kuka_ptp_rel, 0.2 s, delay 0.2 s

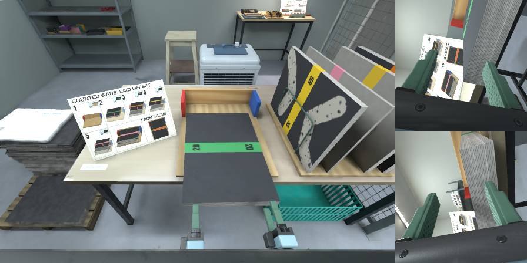R joints 5 47 -62 105 -88 -66 33, 340 -253 68, 100 1 1, 1 1 -100, 60. L joints 3 8 -62 89 -100 -64 -168, 326 7 73, 100 0 2, 2 1 -100, 60. Torso joints 506. Base. Head 0 45. Camera 110 0 674, 71 0 -70, 0 -100 0

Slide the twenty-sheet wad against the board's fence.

R: PTP_REL {A1 1.15, A2 -0.29, A3 0.97, A4 0.16, A5 2.09, A6 1.53, A7 -0.77}
L: PTP_REL {A1 1.97, A2 -0.77, A3 1.16, A4 -1.58, A5 1.17, A6 1.43, A7 0.18}
